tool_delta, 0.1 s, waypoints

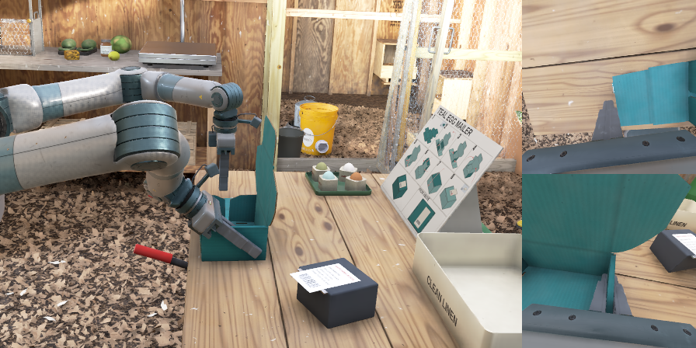R 14 633 1271, 77 63 9, 12 0 -99, 9. L -77 626 1649, -1 100 5, 11 5 -99, 0. Base. Camera 1510, 2 33 94, 100 -5 0

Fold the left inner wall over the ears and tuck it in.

R495500507500503501491 L498500510 B500500501
